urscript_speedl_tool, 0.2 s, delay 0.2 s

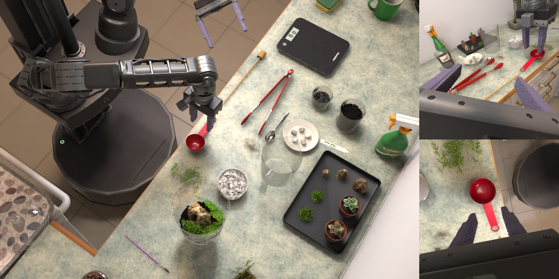R -32 1381 707, -4 100 -8, -82 1 57, 50. L 49 1297 975, 38 34 -86, -88 42 -22, 110. Camera 2375, -1 91 42, 100 1 0

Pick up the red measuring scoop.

speedl(in_tool([-0.001, -0.003, -0.001, -0.03, 0.01, -0.05]), a=5) # right
rq_move(138) # right
speedl(in_tool([0.000, 0.000, 0.000, 0.00, 0.00, 0.00]), a=5) # left
rq_move(0) # left
